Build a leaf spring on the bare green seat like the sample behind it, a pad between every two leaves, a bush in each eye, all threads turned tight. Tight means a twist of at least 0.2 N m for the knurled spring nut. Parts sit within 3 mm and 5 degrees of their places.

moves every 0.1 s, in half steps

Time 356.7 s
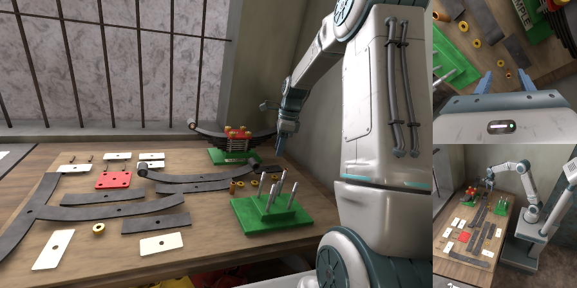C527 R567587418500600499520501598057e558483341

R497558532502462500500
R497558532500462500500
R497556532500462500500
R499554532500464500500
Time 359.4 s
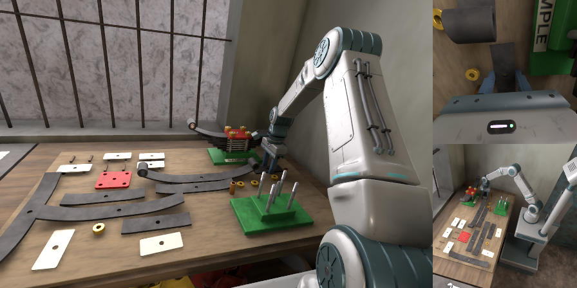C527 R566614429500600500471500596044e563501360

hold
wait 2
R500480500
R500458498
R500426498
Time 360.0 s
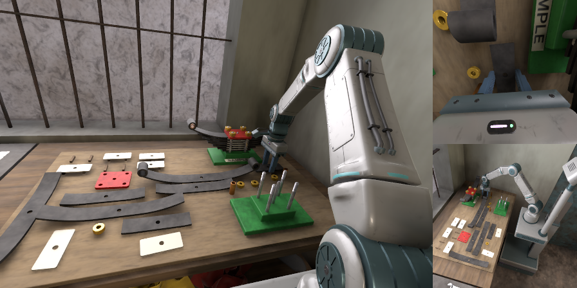C527 R566611429500600500471500596045e563499359

R498404496
R497392486
R494392469
R490404445
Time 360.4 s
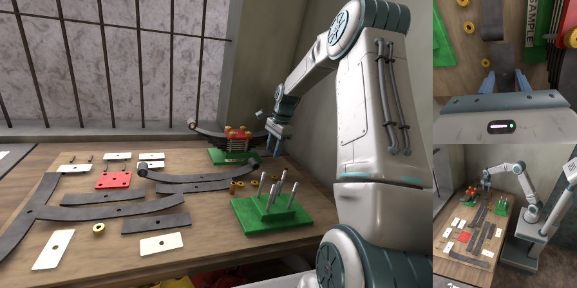C527 R566591426500600500471500596045e563489349

R486420427500502500500
R481444406
R480464396
R479478390
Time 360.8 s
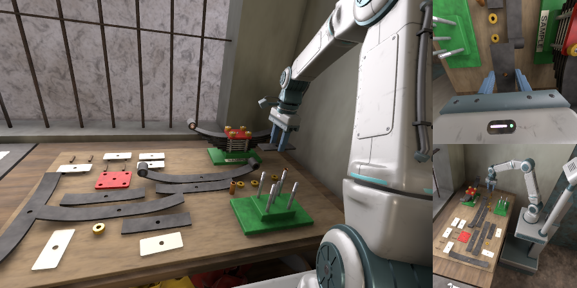C527 R562578409500600500472500596045e560476331

R479484390498502500500
R479486390
R481486390500502500500
R481486392500502500500
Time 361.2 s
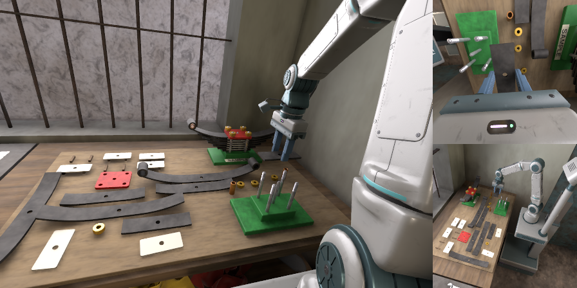C527 R557575387500600500473500596045e557469312

R480488400
R483492416498502500500
R487498435
R493506461
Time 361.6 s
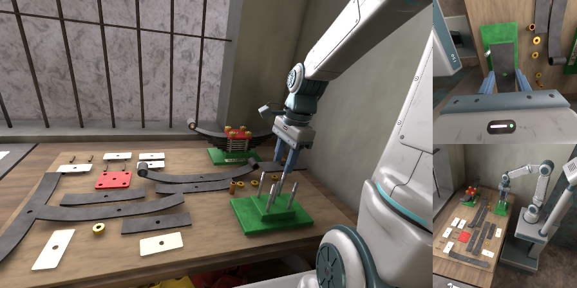C527 R553574369500600500475500597045e555465296

R497514482
R498512496
hold
R500498500
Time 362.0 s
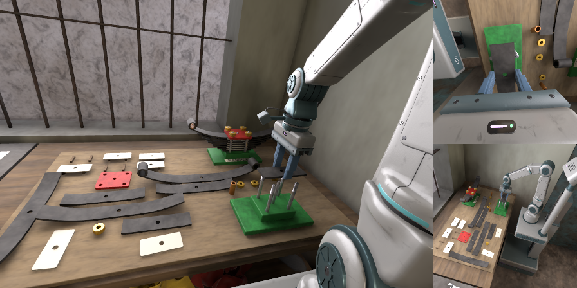C527 R553576366500600500475500597045e554465295

hold
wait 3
R500502500
R502508502
R502510502
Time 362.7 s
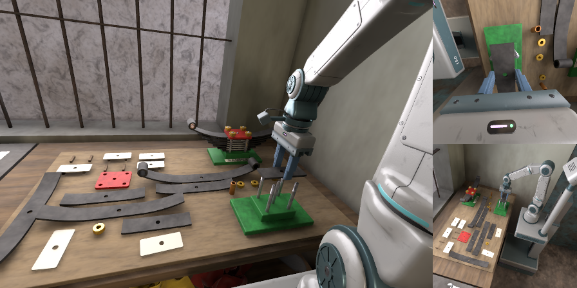C527 R553577367500600500475500597045e555465296

R502510502
R502510500
R502512500
R502518500
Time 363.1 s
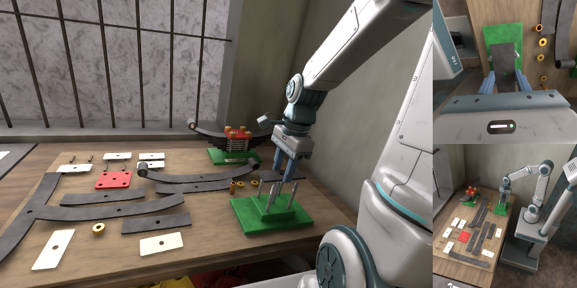C527 R553579367500600500475500597045e555466298

R500522500
R500526500
R500528500
R500536500
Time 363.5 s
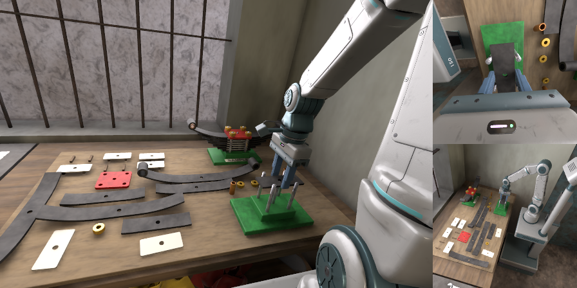C527 R553585367500600500475500597045e555466302

R500544500
R500554500
R500560500
R500554500
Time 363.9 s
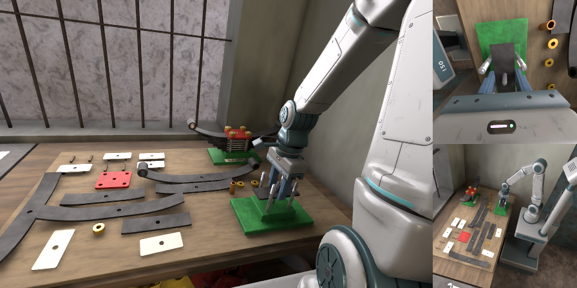C527 R553596367500600500475500597045e556468312

R500544500
R500528500
R500520500
hold
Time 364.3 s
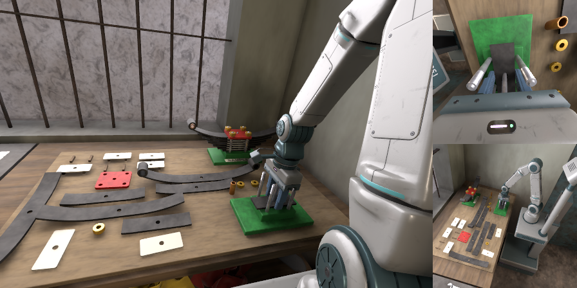C527 R553603367500600500475500597045e557471319

R500502500
hold
hold
R500500500500500500510
R500500500500500500508
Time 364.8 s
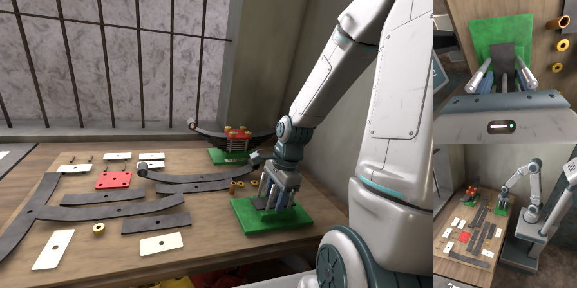C527 R553604367500600500475500597055e557471319

hold
hold
R500490500
R500470500
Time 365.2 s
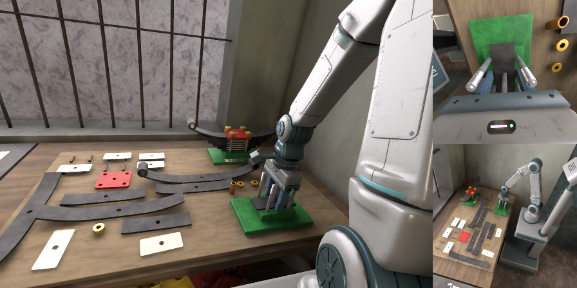C527 R553602367500600500475500597053e557471319

R500442500
R500416498
R500398498
R498390498
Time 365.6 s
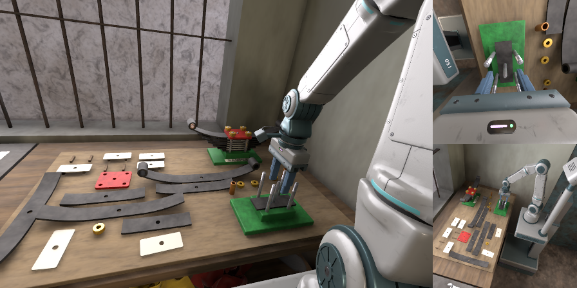C527 R553585367500600500475500597053e555467304

R481404490
R450432478
R421470464500498500500
R405504456500496500500
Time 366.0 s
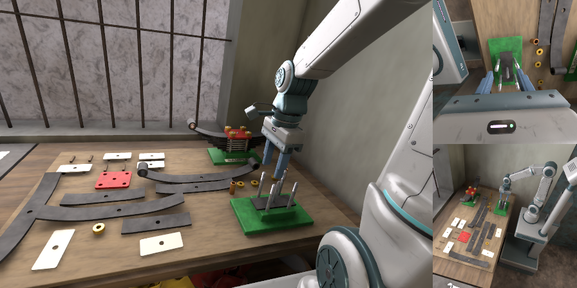C527 R542573362500600500474500597053e553465290

R401526454500496500503
R401532454
R401530454498498502500
R401530454500496502500
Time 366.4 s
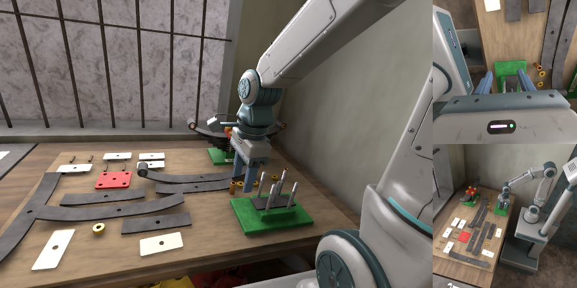C527 R521579353500600500472500596056e551465290

R401530454
R399530454500496500500
R399530454
R399530454
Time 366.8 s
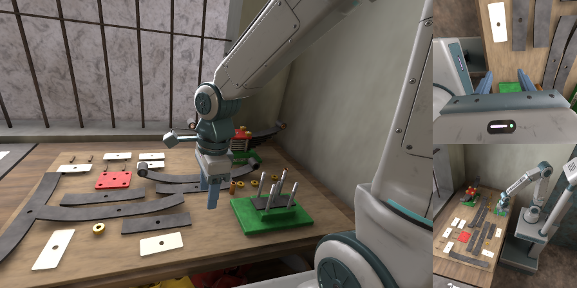C527 R500585344501600500470500595056e547466298

R403534456500498502500
R405540456500496502500
R417556463
R436572471
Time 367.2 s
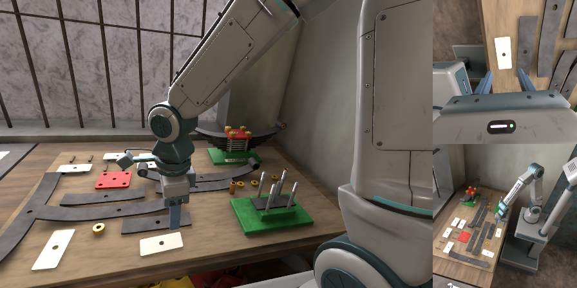C527 R482595336500600500468500595056e538470310

R461578483
R481572492
R492556497500498500500
R500540498
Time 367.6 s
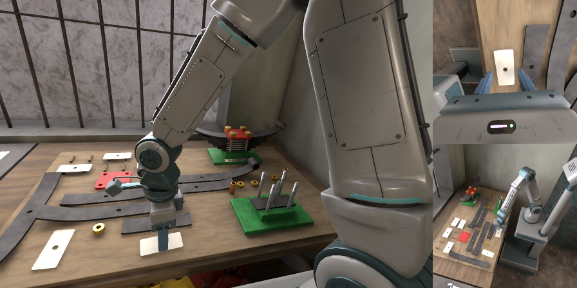C527 R478609334501600500467500595056e526476321

R502522500
R502508500
hold
hold
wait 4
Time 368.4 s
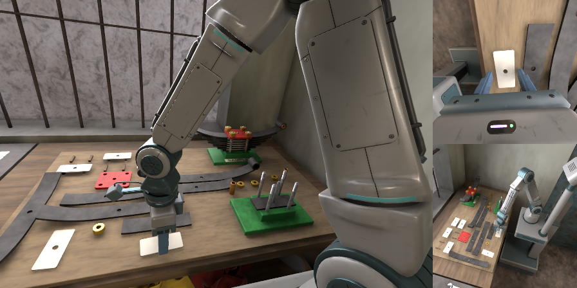C527 R478611334500600500467500595056e524477322

R498508500
R498516500
R498518500
R500514500
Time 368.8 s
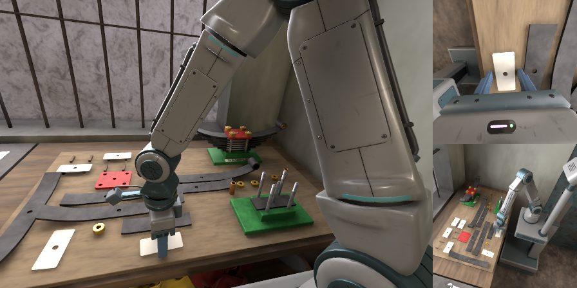C527 R478613334500600500467500594056e522479323

hold
hold
R500500500
R500500500500500502485
hold
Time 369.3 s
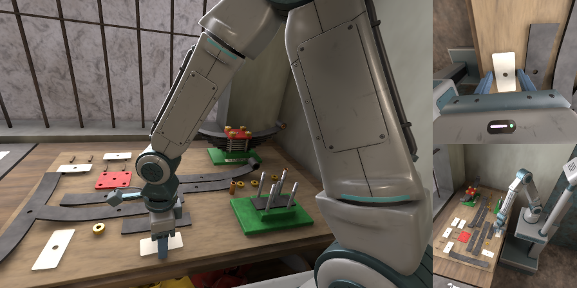C527 R478614334500600500467500594051e521479324

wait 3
R500500500500500500496
hold
hold
R502480502
R506458502
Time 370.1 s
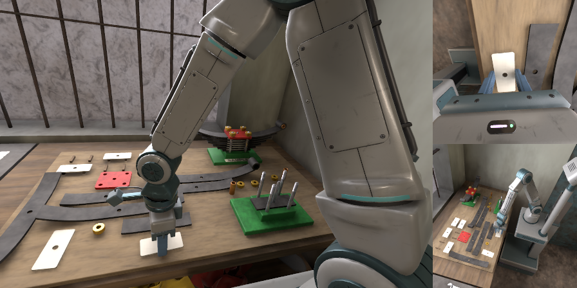C527 R478613334500600500467500594044e522479323

R519432508
R537420515
R560422527500502500500
R581436537
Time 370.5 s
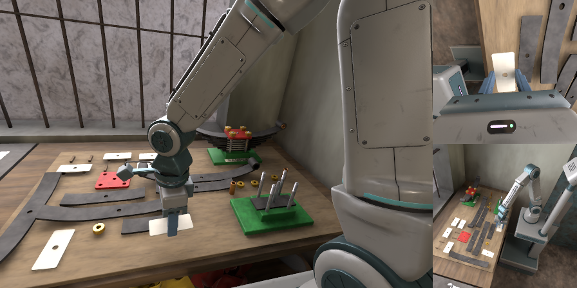C527 R485598337499600500468499595044e536471314

R591448541498504498500
R595454544498504498500
R595456544
R597458544500502500500
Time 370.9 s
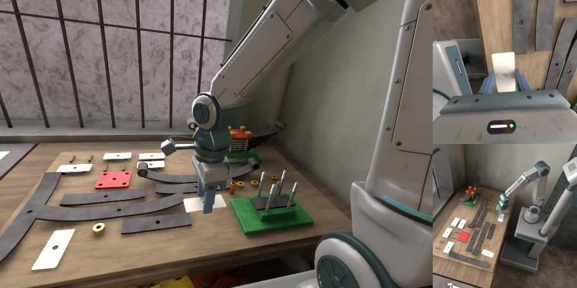C527 R504588346500600500470500595044e547466301

R597458544
R597456544500502500500
R595454544500504498500
R595456544
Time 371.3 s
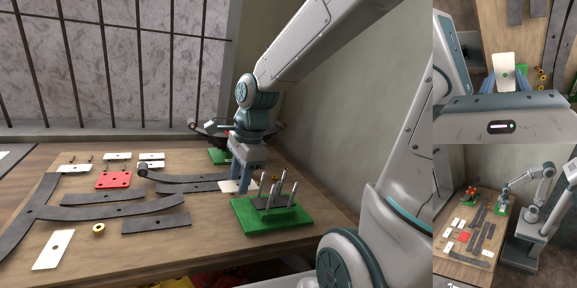C527 R524579354499600500472500596044e551465291

R595458546500502498500
R597458546502502500500
R595468544
R587486539500502500500
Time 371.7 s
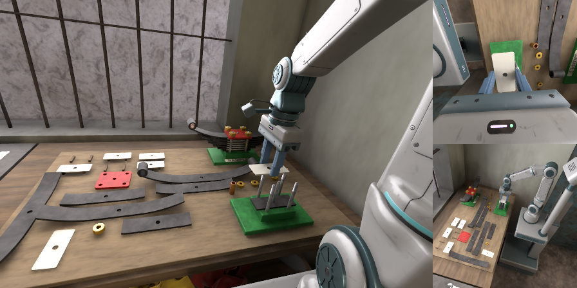C527 R544571363499600500473499596044e553465288

R564516531
R537540519500502498500
R515542507
R504530502
